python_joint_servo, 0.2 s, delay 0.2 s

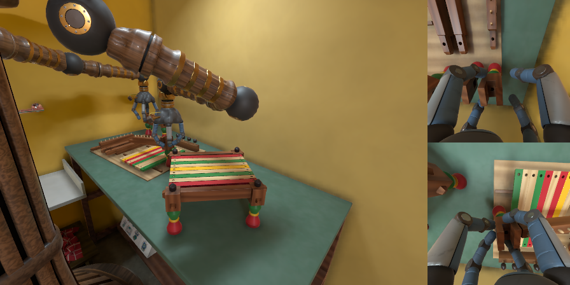R joints 55 66 -100 124 64 -96 40, 530 -183 133, 0 -1 -100, 87 50 -1, 36, tips 0 -22 171, 33 -8 176, -5 34 176, -18 -2 171. L joints 18 76 -86 42 77 -82 -41, 903 209 132, 0 0 -100, -43 90 0, 76, tips 0 48 179, 48 0 179, 0 -48 179, -48 0 179. Torso joints 386. Base. Camera -311 -667 517, 89 27 -37, 31 -95 3
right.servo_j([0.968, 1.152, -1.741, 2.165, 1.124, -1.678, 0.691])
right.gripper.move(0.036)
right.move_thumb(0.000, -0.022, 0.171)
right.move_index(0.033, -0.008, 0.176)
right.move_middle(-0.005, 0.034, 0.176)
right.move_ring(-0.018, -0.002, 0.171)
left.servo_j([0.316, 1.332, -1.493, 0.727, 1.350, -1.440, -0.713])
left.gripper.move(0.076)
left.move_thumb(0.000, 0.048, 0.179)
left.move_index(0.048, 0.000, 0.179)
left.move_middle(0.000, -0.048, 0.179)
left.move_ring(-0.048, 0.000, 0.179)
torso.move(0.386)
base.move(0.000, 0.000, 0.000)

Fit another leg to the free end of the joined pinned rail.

right.servo_j([1.011, 1.152, -1.723, 2.194, 1.140, -1.670, 0.682])
right.gripper.move(0.021)
right.move_thumb(0.001, -0.021, 0.172)
right.move_index(-0.004, 0.013, 0.152)
right.move_middle(0.011, -0.005, 0.149)
right.move_ring(-0.014, 0.005, 0.170)
left.gripper.move(0.051)
left.move_thumb(0.000, 0.032, 0.179)
left.move_index(0.039, 0.000, 0.179)
left.move_middle(0.000, -0.039, 0.179)
left.move_ring(-0.034, 0.000, 0.179)
